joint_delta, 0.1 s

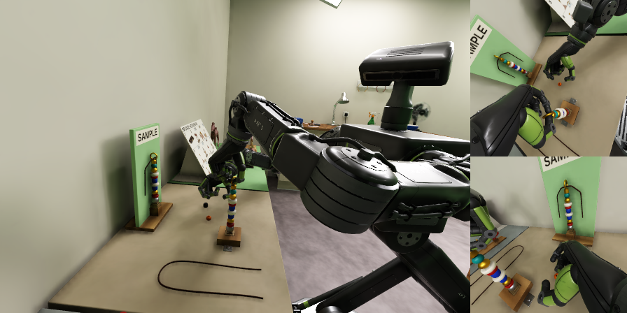R joints 42 44 -42 109 67 -49 57, 509 -69 76, -8 77 -64, 99 10 0, 25, tips 16 19 107, 16 75 108, 6 44 74, -10 40 66, -22 39 60. L joints 96 25 -76 96 86 -88 32, 464 32 172, -22 18 -96, -74 61 28, 0, tips 18 -37 106, 21 -51 106, 6 -44 70, -10 -40 62, -21 -39 56. Torso joints 296. Base. Camera 494 584 408, -5 -96 -26, -100 4 6

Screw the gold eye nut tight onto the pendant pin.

R500500500500500500500501t500500500i500501500m500500500r500500500l500500500 L472489535450568507187500t501489494i500509495m500500497r500500497l501500499 B500500500
